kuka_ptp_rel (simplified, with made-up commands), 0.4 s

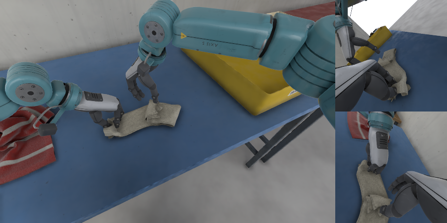R joints 111 5 -92 76 -90 69 -167, 551 63 70, -13 -23 -96, 51 82 -26, 45, tips 15 17 125, 21 77 126, 4 77 125. L joints 71 58 -59 121 80 -61 -7, 489 164 18, 2 -3 -100, -47 88 -4, 2, tips 15 -34 124, 21 -51 126, 4 -50 125. Torso joints 161. Base. Head 0 50. Camera 212 0 408, 64 0 -77, 0 -100 0

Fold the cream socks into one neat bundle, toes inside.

R: PTP_REL {A1 5.60, A2 9.77, A3 2.89, A4 10.02, A5 0.73, A6 3.30, A7 8.43}
R: GRIP(45.1)
L: PTP_REL {A1 -0.01, A2 0.01, A3 0.01, A4 -0.03, A5 0.04, A6 0.02, A7 -0.05}
L: GRIP(0.0)
